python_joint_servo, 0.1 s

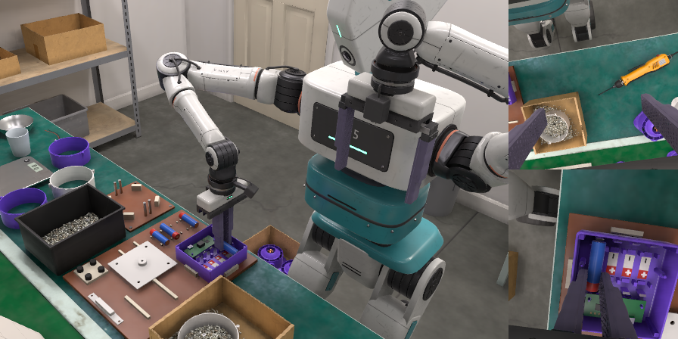R joints 99 61 -119 136 -103 72 -14, 302 -231 51, 0 0 -100, 100 1 0, 17. L joints 148 38 -101 100 -41 107 -115, 322 169 448, 0 0 -100, 0 100 0, 128. Torso joints 325. Base. Camera 997 519 928, -61 -57 -54, -69 72 3
right.servo_j([1.722, 1.060, -2.076, 2.378, -1.796, 1.261, -0.250])
right.gripper.move(0.017)
left.servo_j([2.577, 0.669, -1.759, 1.738, -0.712, 1.873, -2.011])
left.gripper.move(0.128)
torso.move(0.325)
base.move(0.000, 0.000, 0.000)

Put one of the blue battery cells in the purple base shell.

right.servo_j([1.712, 1.056, -2.080, 2.373, -1.808, 1.254, -0.247])
right.gripper.move(0.000)
